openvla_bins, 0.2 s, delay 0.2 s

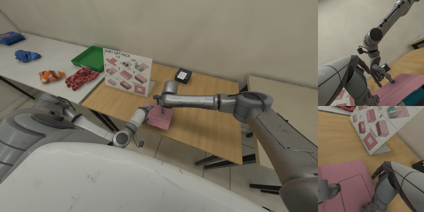R 7 10 767, -4 80 60, -28 -59 76, 53, tips 11 3 134, 16 97 136, 7 47 80, -11 44 72. L -56 46 653, 34 -8 94, -33 92 20, 44, tips 12 -10 132, 16 -93 134, 7 -47 80, -11 -43 71. Base. Head 21 56. Camera 706, 0 -55 -83

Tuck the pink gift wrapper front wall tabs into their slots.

128 129 127 128 128 128 127 128 128 128 128 128 128 128 128 128 128 128 128 128 138 142 125 127 129 110 128 128 128 128 128 128 128 128 128 128 128 128 128 128 128 128 128
